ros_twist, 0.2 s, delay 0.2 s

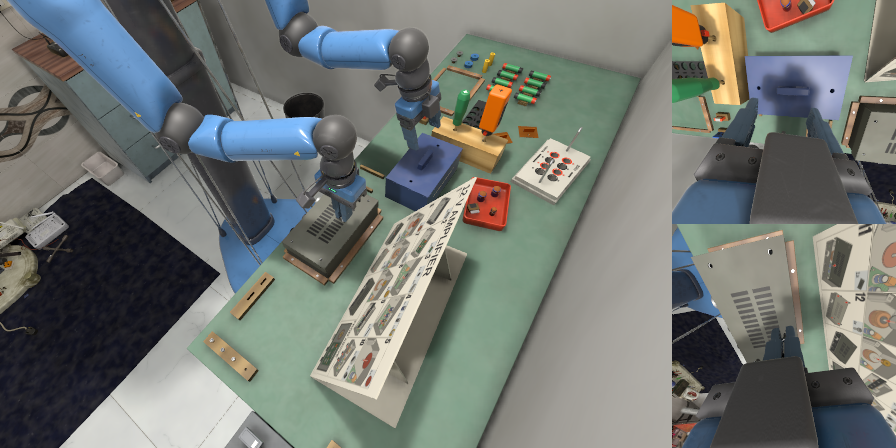R 481 -60 137, 0 0 -100, 100 1 0, 8. L 523 217 172, 18 15 -97, -17 -97 -19, 71. Base. Camera 785 -396 780, -39 39 -83, 80 59 -9

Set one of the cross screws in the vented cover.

right_twist: {linear: {x: -0.003, y: 0.192, z: -0.032}, angular: {x: 0.00, y: 0.00, z: 0.00}}
right_gripper: {position: 0.000}
left_twist: {linear: {x: 0.000, y: 0.000, z: 0.000}, angular: {x: 0.00, y: 0.00, z: 0.00}}
left_gripper: {position: 0.071}
cmd_vel: {linear: {x: 0.000, y: 0.000}, angular: {z: 0.00}}
